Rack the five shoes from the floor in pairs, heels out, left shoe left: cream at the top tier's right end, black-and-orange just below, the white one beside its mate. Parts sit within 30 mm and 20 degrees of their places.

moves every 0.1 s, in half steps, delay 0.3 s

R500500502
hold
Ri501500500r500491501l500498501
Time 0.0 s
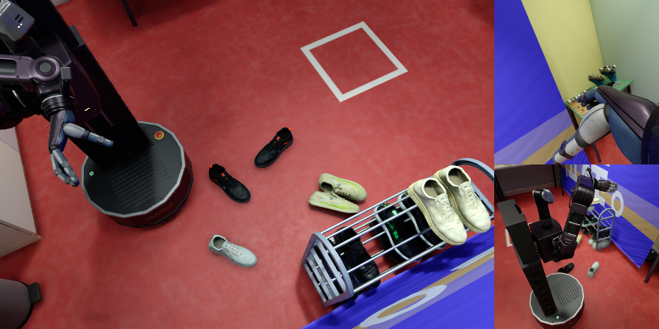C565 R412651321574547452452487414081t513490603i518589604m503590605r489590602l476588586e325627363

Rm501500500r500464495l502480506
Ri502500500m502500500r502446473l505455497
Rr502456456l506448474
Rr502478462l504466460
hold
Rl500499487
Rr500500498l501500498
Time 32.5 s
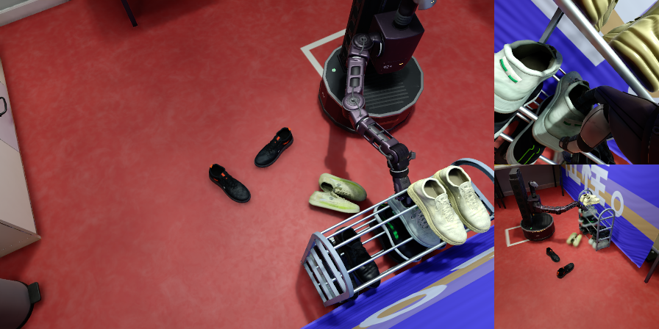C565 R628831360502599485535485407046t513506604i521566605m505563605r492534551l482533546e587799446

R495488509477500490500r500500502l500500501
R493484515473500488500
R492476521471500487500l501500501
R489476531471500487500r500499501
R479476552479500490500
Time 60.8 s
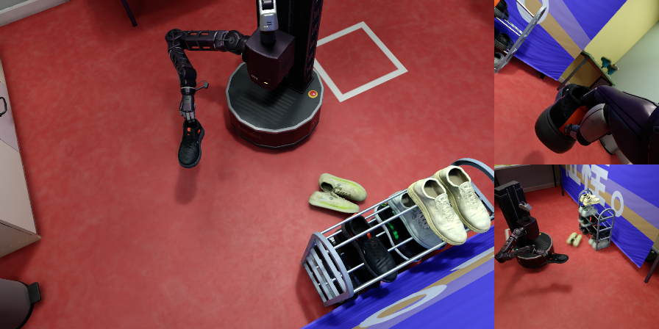C565 R417828457497590456494456411008t514524604i520546603m505543604r491536547l482535542e395810559

R500498500496500500500
hold
B500503503
R502496500496500500500 B500511514
B500523529
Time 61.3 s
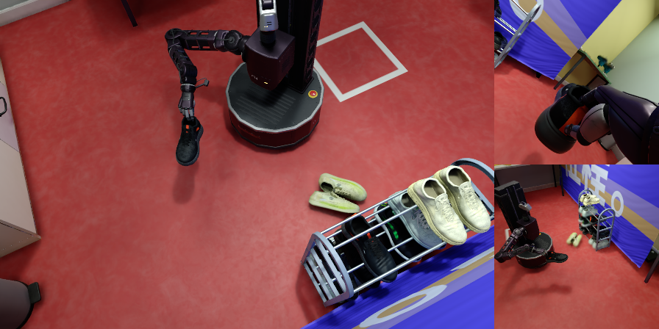C565 R417826457496589455492455411008t514524604i520546603m505544604r491536547l482535542e395809559

Rt504534483i497489496m498483489 B499535544
R502496498496500502500 B498546556
B496554567
R502496500 B496559574
B496560576
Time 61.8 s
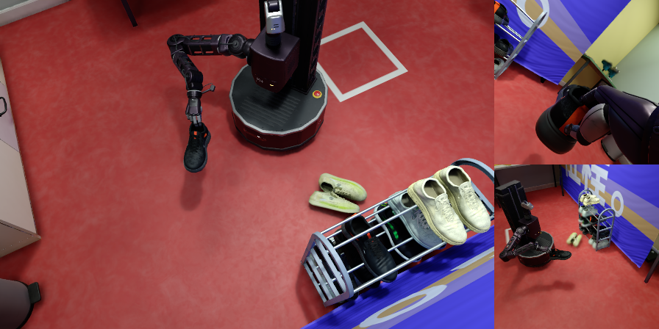C565 R429826446500589454498454411008t514524604i520546604m505543604r491536547l482535542e400809546

B496560575
B496558572
B497552565
Rt503533483 B498543554
B498532541
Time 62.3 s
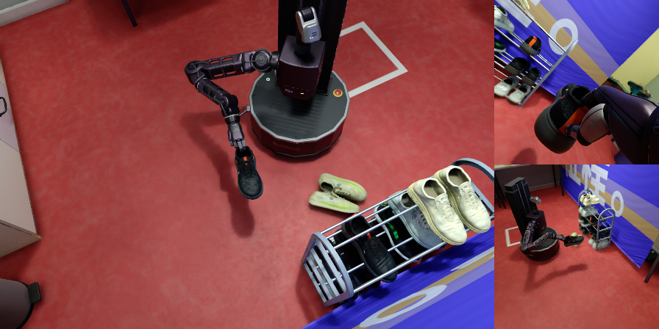C565 R479826414511589456521454414008t514524604i519546604m506543605r491536547l482535542e426810504

B499521527
Rm498481486 B500510512
hold
Rt509533484i499492497m497479485 B502499499
hold
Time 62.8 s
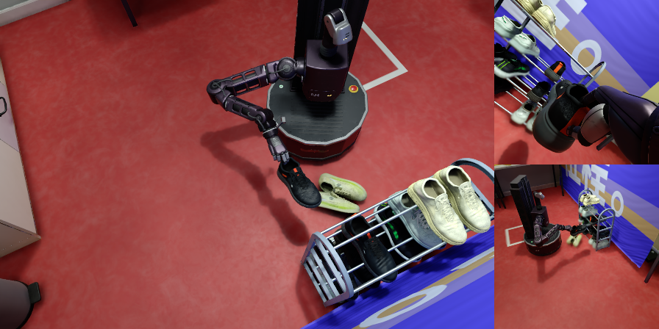C565 R518826400519589458536454419008t510525603i519546604m506545606r491536547l482535542e450809479

Rt512533484
hold
hold
hold
R509498487498508498500t511533483m498479484
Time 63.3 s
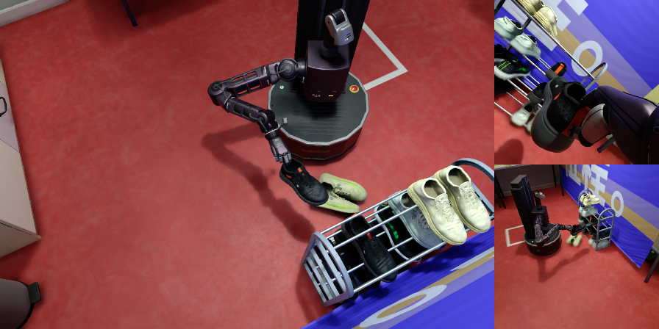C565 R519826399519589458536454419007t508525603i519545604m506545606r491536547l482535542e450810478

R519498470500516496500
R534500449499526494500
R542500432499532494500
R551500415499528494500
R554498405498518496500
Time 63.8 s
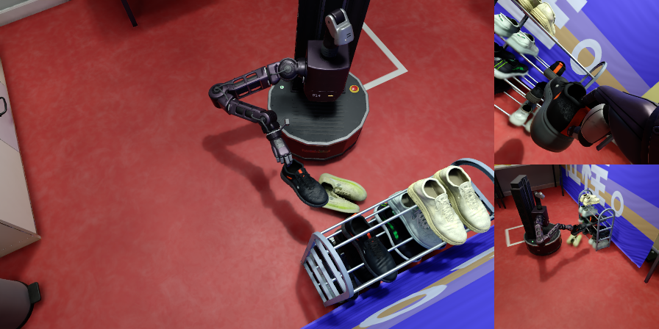C565 R520826397517589458533454417008t509525603i519545604m505545606r491536547l482535542e452812474

R553500399498506498500i498490496m499481486
R551500397496498500500
R549498395496494500500t505533484i498487495m499483488
R549498393494492503500e564492434
R551500395494492503500
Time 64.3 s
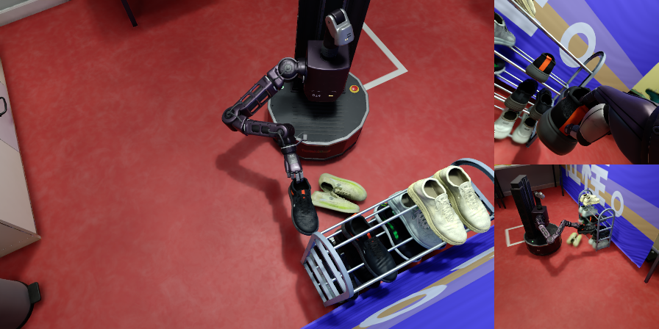C565 R531827377513589457516455412008t515525603i519548604m505543604r491536547l482535542e467822450

R546502387494492503500t500537483i498489494m499490493
R542504388496494500500i499492495
R537502394t496538484i499494497m500495497
R531502399496500500500t493538485i499498499m500499500
R532502411t491536484i498495497
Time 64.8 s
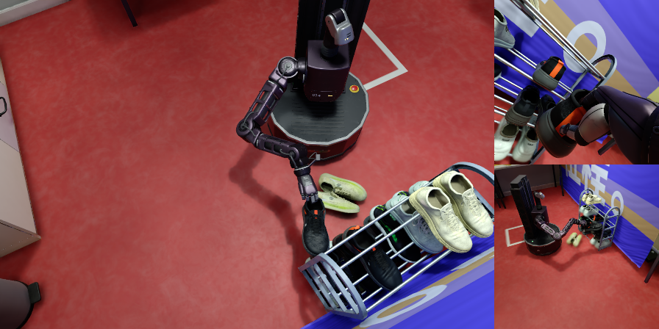C565 R544827354515590458523456413005t522519604i518539601m504535600r491536547l482535542e483821434

R530498427498498502500t489538482i498489495m499496499
R529502443502498504500t489537482i499487494
R518502458507500507500i498488495
R505502471507500507500t487538482i498489495
R497502484m500497500
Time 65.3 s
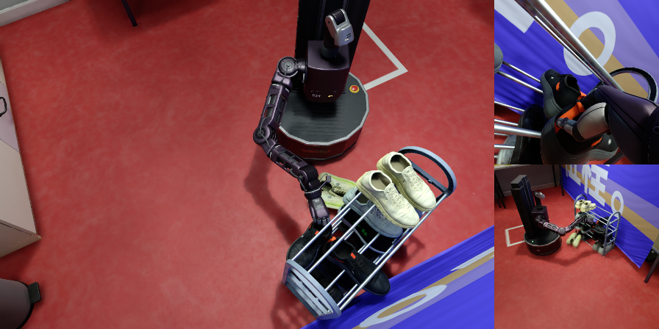C565 R552828333516590459524457413000t532524603i518540601m504530598r491537546l482535542e501816423

R491502491500500504500
Rt486536483i498489495m500501500
hold
Rt486536482i497487494
R492504497498500504500t486532486i498490496m501504502r500500501l500499501
